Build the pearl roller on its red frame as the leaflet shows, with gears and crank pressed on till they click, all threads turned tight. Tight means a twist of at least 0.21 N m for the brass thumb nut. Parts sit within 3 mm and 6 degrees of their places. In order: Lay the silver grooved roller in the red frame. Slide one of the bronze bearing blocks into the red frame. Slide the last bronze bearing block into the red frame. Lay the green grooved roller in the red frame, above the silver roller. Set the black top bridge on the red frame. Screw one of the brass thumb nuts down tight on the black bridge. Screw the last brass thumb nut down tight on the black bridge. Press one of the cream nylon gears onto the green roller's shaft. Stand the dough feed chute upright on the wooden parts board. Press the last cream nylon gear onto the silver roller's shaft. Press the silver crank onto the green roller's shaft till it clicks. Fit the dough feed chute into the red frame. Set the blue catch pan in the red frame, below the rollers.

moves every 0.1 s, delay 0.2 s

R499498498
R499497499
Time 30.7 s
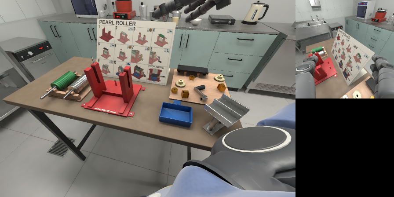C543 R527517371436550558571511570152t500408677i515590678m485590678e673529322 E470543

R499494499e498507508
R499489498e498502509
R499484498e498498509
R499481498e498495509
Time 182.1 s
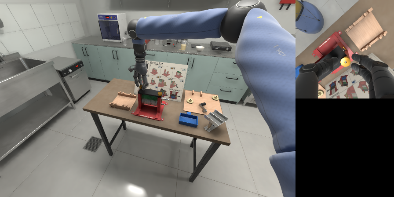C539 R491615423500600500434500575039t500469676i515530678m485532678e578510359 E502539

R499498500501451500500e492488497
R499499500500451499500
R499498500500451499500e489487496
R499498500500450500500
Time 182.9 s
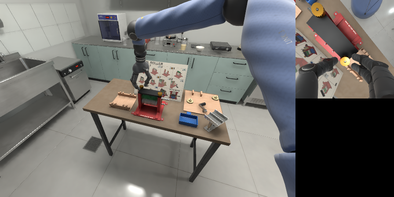C539 R491615424500600500422500438039t500469676i515530678m485531678e572496354 E502539

R498498499500449500500
R498499499500450500500e485485493
R499498499501449500500
R498498498501447500500
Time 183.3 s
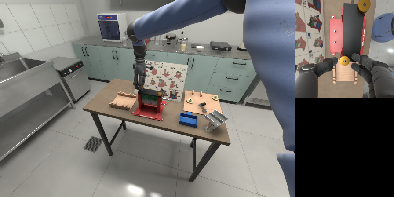C539 R491615424500600500488500401039t500469676i515530678m485531678e566488351 E502539

R498498498500447500500
R498499498500448500500e480485490
R498499498501447500500
R499498498501447500500
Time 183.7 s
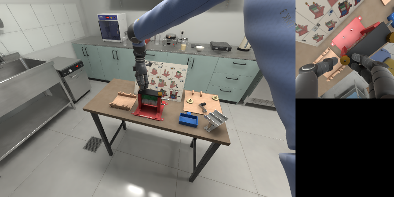C539 R490615424500600499563500422039t500469676i515530678m485531678e559480346 E502539

R499498498500447500500
R500498498500448500500
R500499498500451500500
R500498498501453500500e487495495
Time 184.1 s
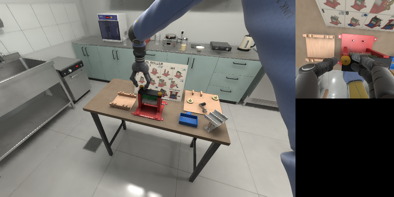C539 R490615423500600500600500492039t500469676i515530678m485531678e551473341 E502539

R499499498501454500500e495500500
R500498499500454500500e500503503
R500499499500463500500e500505504
R499499499500482500500
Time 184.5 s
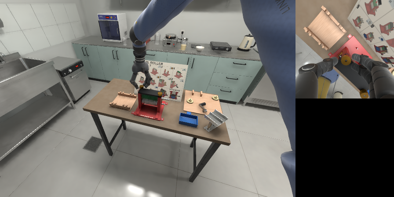C539 R491615423500600500579500561039t500469676i515530678m485531678e548470339 E502539

R498498499500496500500
hold
hold
R499499499500500500500
